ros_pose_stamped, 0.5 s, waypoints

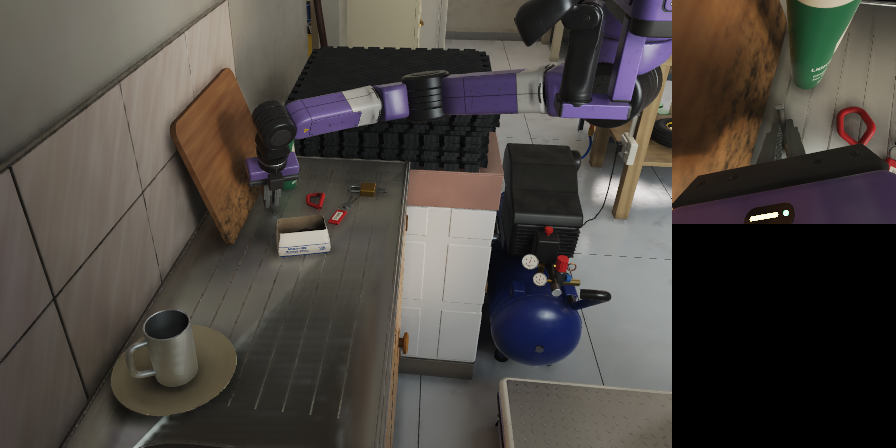R 995 -117 827, 18 -38 -91, -90 -43 0, 10. Camera 651 1093 1550, 13 -83 -54, -99 -14 -2
pose: {position: {x: 0.9953, y: -0.1173, z: 0.8272}, orientation: {x: 0.827, y: -0.519, z: 0.183, w: 0.115}}
gripper: {position: 0.0097}

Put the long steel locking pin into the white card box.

pose: {position: {x: 0.9872, y: -0.1048, z: 0.8915}, orientation: {x: 0.867, y: -0.448, z: 0.193, w: 0.098}}
gripper: {position: 0.0000}
